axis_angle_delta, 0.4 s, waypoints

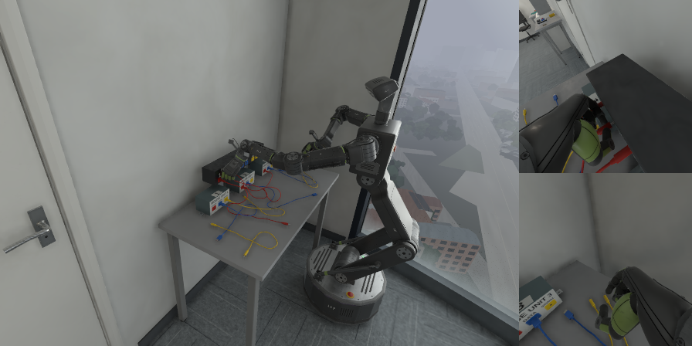R 480 -191 897, 60 22 -77, 34 -94 0, 11, tips 17 29 106, 18 65 108, 7 44 74, -10 40 66, -22 39 60. L 685 377 885, 29 -21 -93, -15 -97 17, 1, tips 18 -35 106, 19 -56 108, 7 -45 63, -10 -43 56, -22 -42 51. Base. Camera -101 1433 1609, 43 -78 -46, -86 -51 5

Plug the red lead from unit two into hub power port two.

right position: 0.1 0.0 0.0; gripper: 1.0; thumb: 0.0 0.0 0.0; index: 0.0 0.0 0.0; middle: 0.0 0.0 0.0; ring: 0.0 0.0 0.0; little: 0.0 0.0 -0.1
left position: -1.0 0.0 0.0; rotation: 0.25 -0.20 0.95 0.1; gripper: 0.0; thumb: 0.2 -0.8 -0.4; index: 0.1 0.8 -0.4; middle: 0.0 0.0 0.0; ring: 0.1 0.0 0.1; little: 0.0 0.0 0.0
base: 0.0 0.0 0.0
